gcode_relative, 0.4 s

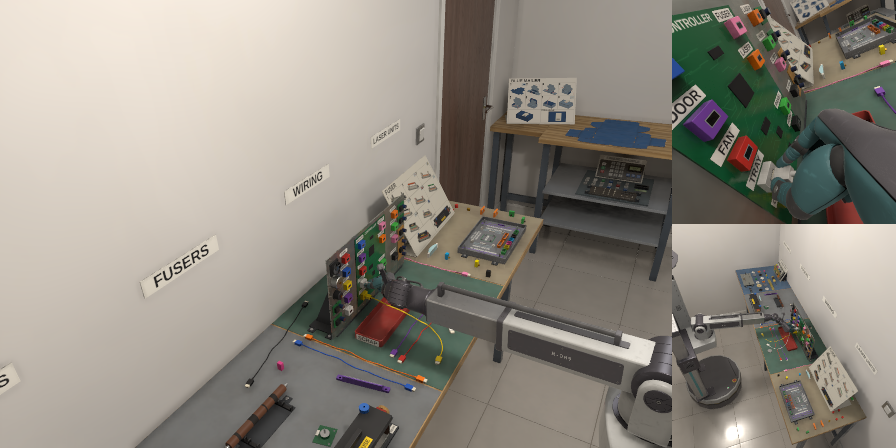R 832 -328 972, 88 -21 -44, -30 -94 -15, 0, tips 12 37 121, 16 61 122, 7 32 70, -8 29 63, -17 31 56. Base. Camera 373 1015 1964, 34 -81 -47, -93 -35 -6

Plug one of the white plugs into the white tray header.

G91 G1 X0.1 Y0.3 Z-0.3 A-0.4 B-2.2 C-1.8 S0.0
